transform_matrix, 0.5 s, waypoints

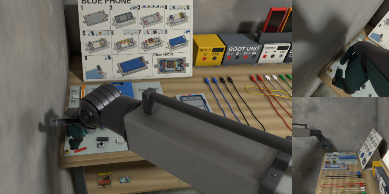R 760 -328 47, 17 21 -96, 61 -79 -6, 1, tips 18 34 104, 19 62 105, 7 36 86, -9 31 78, -18 32 70. Base. Camera 487 56 588, 15 -74 -65, -97 -25 6
matrix: 0.771 0.613 0.174 0.760 0.579 -0.788 0.208 -0.328 0.265 -0.060 -0.962 0.047; gripper: 0.001; thumb: 0.018 0.034 0.104; index: 0.019 0.062 0.105; middle: 0.007 0.036 0.086; ring: -0.009 0.031 0.078; little: -0.018 0.032 0.070
base: 0.000 0.000 0.000

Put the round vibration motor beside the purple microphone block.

matrix: 0.763 0.620 0.185 0.768 0.583 -0.783 0.217 -0.324 0.280 -0.058 -0.958 0.032; thumb: 0.018 0.033 0.104; index: 0.018 0.063 0.105; middle: 0.006 0.036 0.086; ring: -0.009 0.031 0.077; little: -0.018 0.033 0.071
